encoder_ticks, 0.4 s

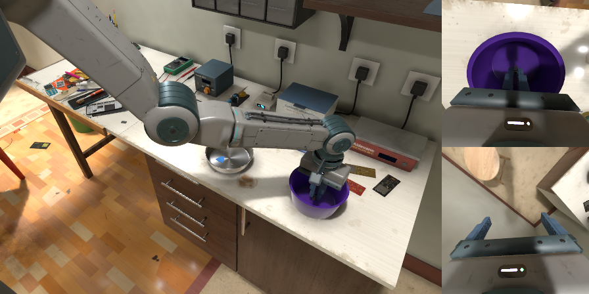R joints 48 0 68 0 -116 0, 725 -240 364, 0 0 -100, 0 100 0, 110. L joints 30 0 46 0 -76 44, 637 237 33, -1 0 -100, -69 73 0, 8. Torso joints 917. Camera 324 -224 682, 9 73 -68, 99 -16 -3
2592,2048,2823,2047,731,2048,110,2385,2045,2576,2045,1181,2544,8,917

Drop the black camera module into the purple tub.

2592,2048,2822,2047,731,2048,110,2386,2047,2572,2048,1186,2542,8,917
